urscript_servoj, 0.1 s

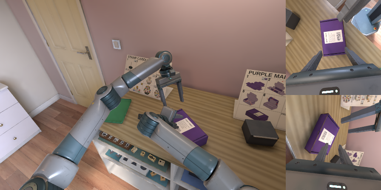R joints 91 -6 -76 95 -139 100 170, 659 201 178, 75 13 -64, 63 11 77, 44. L joints 99 34 -77 49 104 -104 -84, 751 311 168, -5 -34 -94, -97 24 -4, 97. Torso joints 593. Base. Camera 258 -119 755, 44 65 -62, 78 -62 -10
servoj([1.5908, -0.1095, -1.3243, 1.6569, -2.4246, 1.7498, 2.9732]) # right
rq_move(167) # right
servoj([1.7232, 0.5859, -1.3395, 0.8545, 1.8161, -1.8235, -1.4575]) # left
rq_move(62) # left
set_torso([0.593])
set_base([0.000, 0.000, 0.0000])

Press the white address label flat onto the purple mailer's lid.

halt
